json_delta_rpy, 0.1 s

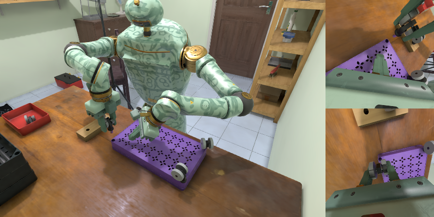R 608 60 118, -1 0 -100, -99 15 1, 36. L 588 145 77, 20 -63 -75, -79 -56 26, 0. Base. Camera 983 458 549, -74 -35 -57, -43 90 0

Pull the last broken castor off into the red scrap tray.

{"right": {"position": {"x": -0.1, "y": 0.0, "z": 8.3}, "grip": 0.24}, "left": {"position": {"x": -0.5, "y": 0.3, "z": 14.6}}}
